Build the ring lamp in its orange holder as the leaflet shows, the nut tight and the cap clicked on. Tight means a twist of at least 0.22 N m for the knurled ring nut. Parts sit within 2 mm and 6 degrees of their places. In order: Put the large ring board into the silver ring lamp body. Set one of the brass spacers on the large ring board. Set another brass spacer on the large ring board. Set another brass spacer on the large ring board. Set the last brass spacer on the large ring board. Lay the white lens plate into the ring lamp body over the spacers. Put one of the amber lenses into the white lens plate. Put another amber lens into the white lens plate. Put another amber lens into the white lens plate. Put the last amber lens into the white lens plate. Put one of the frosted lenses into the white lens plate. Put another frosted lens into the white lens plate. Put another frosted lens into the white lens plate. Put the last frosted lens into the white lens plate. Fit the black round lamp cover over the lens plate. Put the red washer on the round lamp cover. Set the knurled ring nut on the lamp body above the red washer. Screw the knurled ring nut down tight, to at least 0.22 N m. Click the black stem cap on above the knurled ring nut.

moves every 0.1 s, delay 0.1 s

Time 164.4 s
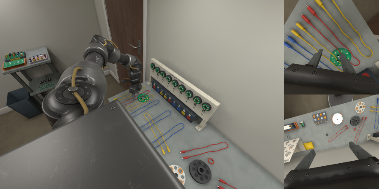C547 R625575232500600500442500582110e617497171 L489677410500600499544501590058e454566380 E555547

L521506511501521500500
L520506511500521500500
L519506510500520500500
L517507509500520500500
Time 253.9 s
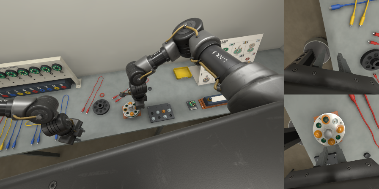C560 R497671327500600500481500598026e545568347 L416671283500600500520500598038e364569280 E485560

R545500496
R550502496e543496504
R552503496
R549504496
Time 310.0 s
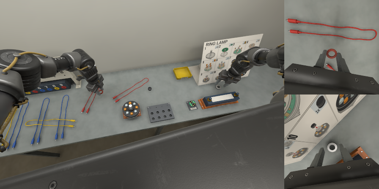C560 R640680374503600508595500468048e626568323 L430673355500600500532500595032e406567310 E485560

L535486480
L541486476
L547486474
L549487472
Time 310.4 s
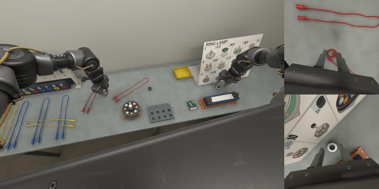C560 R640680374503600508595500468048e626568323 L444667347500600500532500595032e408565311 E485560

L550489471
L551491471
L549493472
L546495474
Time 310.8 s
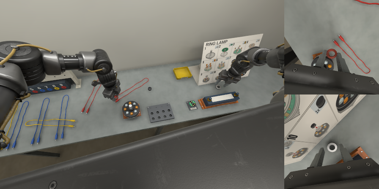C560 R640680374503600508595500468048e626568323 L463663336500600500532499595032e416565313 E485560

L540497477
L533499481
L525500485
L517500489e516499502
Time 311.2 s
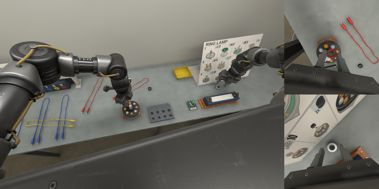C560 R640680374503600508595500468048e625568323 L478662328500600500532500595032e426567314 E485560

L509500494e509499501
Le505498501
L501500499
hold
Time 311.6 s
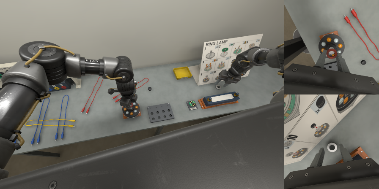C560 R640680374503600508595500468048e625568323 L481662326500600500532500595032e428566314 E485560

hold
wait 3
L500505500
L500510500
L500514500
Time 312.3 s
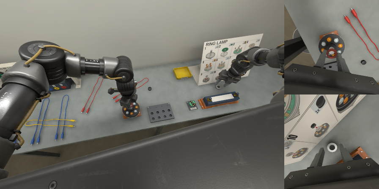C560 R640679374503600508595500468048e626568323 L481663326500600500532500595032e429567314 E485560

L500514500
L500515500
L500515499
L500511500
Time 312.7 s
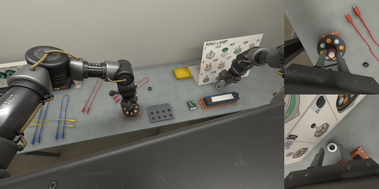C560 R640680374503600508595500468048e626568323 L482669326500600500532500595032e429571313 E485560

hold
hold
L500500500500500500508
hold
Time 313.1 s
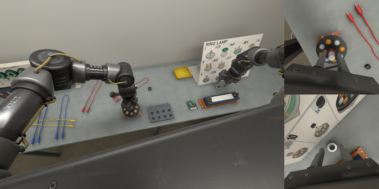C560 R640679374503600508595500468048e626568323 L482671326500600500532500595032e430572313 E485560

hold
hold
R500501499
R499506497 L499497499
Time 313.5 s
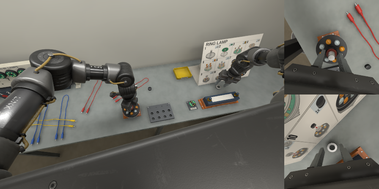C560 R640680374503600508595500468048e626568323 L482671326500600500532500595040e430572313 E485560

R499512495 L499494499
R499515496 L498493500
R499514499500500500460 L497494500
R499509500500500500460 L490495500
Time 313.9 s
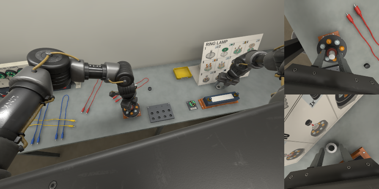C560 R639685373503600508595500468048e624571323 L481669326500600500532500595040e429571314 E485560

R500504500500500500460 L483495499
R500500499500499500460 L472496498
L465496497
L455496497
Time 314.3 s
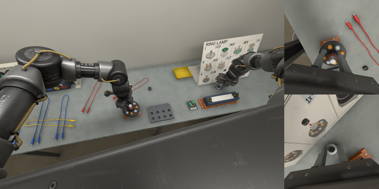C560 R639686373503600508595500469033e624572323 L472667325500600500532500595040e419569313 E485560

L448496497
L443498497e451489488
R499498500 L442499496
R499492500 L441500496
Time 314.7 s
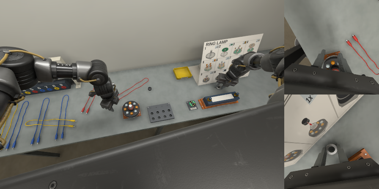C560 R640686373503600508595500469033e624572323 L451666324500600500532500595040e401566308 E485560

R500484500 L441501496
R499473500500499500500e514481490 L442502497
R497467498500497500500e518479487 L444503496
R489472497500491500500 L450504496
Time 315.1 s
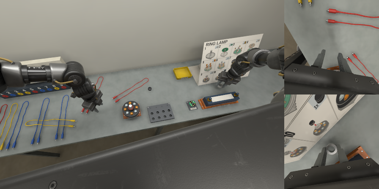C560 R639677373503600508595500470033e628566320 L429667322500600500532500595040e383564299 E485560

R481482494500486500500 L458504497
R470490492500482500500 L468504498
R462493490500481500500 L476505499
R452493487500480500500 L486504499
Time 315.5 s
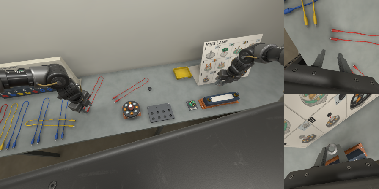C560 R627671369501600509600500494033e632561317 L415669321500600500532500595040e375564293 E485560

R446493484499480500500 L492504499
R441492483500480501500
R441493482499480501500
R440493482500480501500e491495511
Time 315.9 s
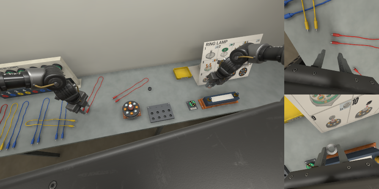C560 R607669364499600509598500518033e632559318 L413669321500600500532500595040e374564292 E485560

R440494483500480500500
R440494483500481500500
R440493482499480500500
R440493482499480500500
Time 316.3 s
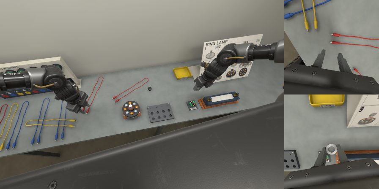C560 R584666357496600508590500543033e626558324 L413670321500600500532500595040e374564292 E485560

R440494482500480500500
R440495483500481500500e466502527
R440495482500480501500e460500528
R441495483499480500500
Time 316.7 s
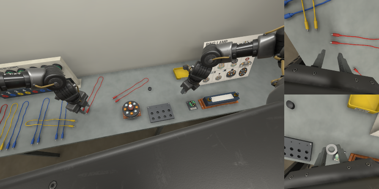C560 R561664350494600507576500566033e613558334 L413669321500600500532500595040e374564292 E485560

R441496482500480500500
R440496483500481500500
R440496482500481501500
R440496482500480500500
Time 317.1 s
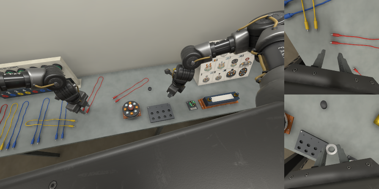C560 R538663343493600505556500583033e594560344 L413670321500600500532500595040e374564292 E485560

R440497482500480500500e440500518
R440498482500480500500
R440498482500480500500 L499500500
R441498482500481500500
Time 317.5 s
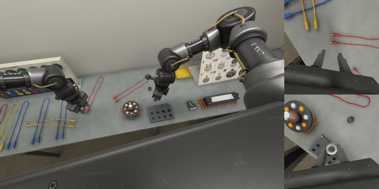C560 R515662336492600503532500595033e571561349 L414670321500600500532500595040e374564292 E485560

R441498482500480500500
R444499483500480501500
R448499484500480501500
R456499487500481500500e454498494
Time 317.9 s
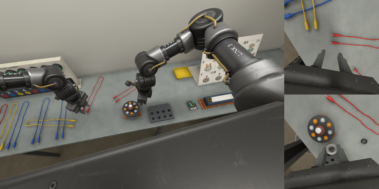C560 R494662329491600501506500600033e549562349 L413670321500600500532500595040e374564292 E485560

R463499489500481500500e459496493
R475500493500483500500
R484500494500486501500
R493500498
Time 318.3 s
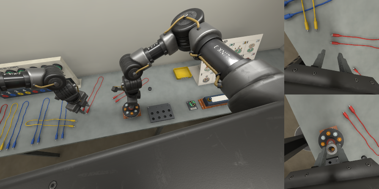C560 R482661326491600499482500598033e537561347 L413670321500600500532500595040e374564292 E485560

R498500499500497500500
hold
hold
hold
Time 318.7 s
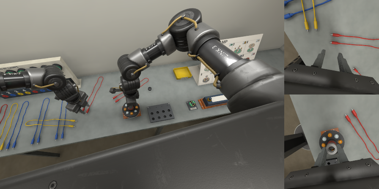C560 R481662326491600498480500598033e536561347 L413670321500600500532500595040e374564292 E485560

hold
hold
R501504500
R501509500
R501514500
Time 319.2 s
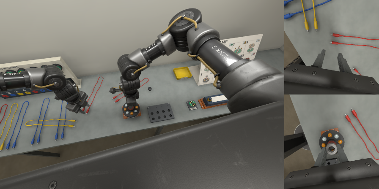C560 R481662326492600498480500598033e536562346 L413670321500600500532500595040e374564292 E485560

R501514500
R500512500
R500508500
R500505500
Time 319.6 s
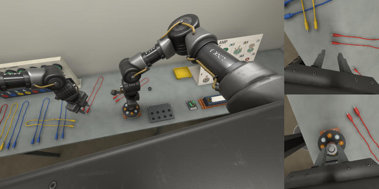C560 R482667326492600498480500598033e536566346 L413670321500600500532500595040e374564292 E485560

hold
hold
R500501500500500500513
hold
hold
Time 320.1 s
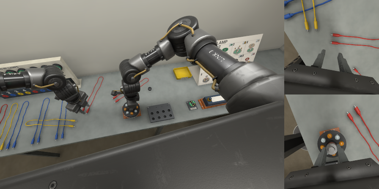C560 R482668326492600498480500598033e536566346 L413670321500600500532500595040e374564292 E485560

hold
hold
R500499500
R500499500501500498500
R500499500502500493500
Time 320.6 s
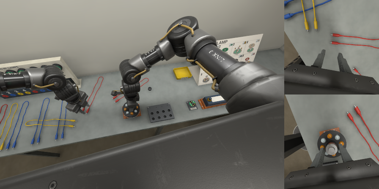C560 R482668326492600498480500598046e535566346 L413670321500600500532500595040e374564292 E485560

R500499500502500492483
R500499500501500494500
hold
hold
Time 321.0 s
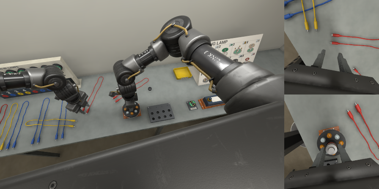C560 R482668326500600500480500598033e530565344 L414670321500600500532500595040e374564292 E485560

hold
hold
hold
hold
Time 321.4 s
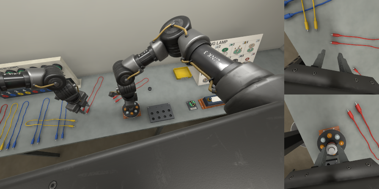C560 R482668326500600500480500598033e529565344 L413670321500600500532500595040e374564292 E485560

R500501500500509500504
R500501500500520500500
R500501500500537500500
R500501500500550500500
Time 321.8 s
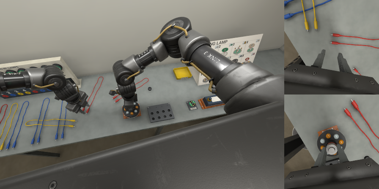C560 R482668326500600500504500600033e530567344 L413670321500600500532500595040e374564292 E485560

R500501500500558500500
R500501500500561500500
R500501500500561500500
R500501500500560500500e504505500
